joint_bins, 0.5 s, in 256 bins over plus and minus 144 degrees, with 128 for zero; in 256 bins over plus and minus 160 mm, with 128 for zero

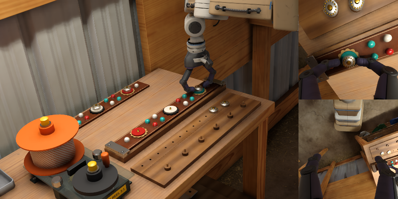R joints 136 -11 -98 91 -70 44 107, 284 16 303, 0 0 -100, 0 100 0, 126, tips 0 -74 146, 0 74 147. L joints 87 23 -108 48 -73 10 32, 493 332 36, -1 0 -100, -9 100 0, 34, tips 0 25 130, 0 -25 130. Torso joints 579. Base. Camera -618 887 717, 83 -28 -49, -37 -92 -11

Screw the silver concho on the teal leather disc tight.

128 128 128 128 128 128 128 255 128 128 128 128 128 128 127 128 130 127 127 127 180 68 128 128 128 128 128 128 128 128 128 128
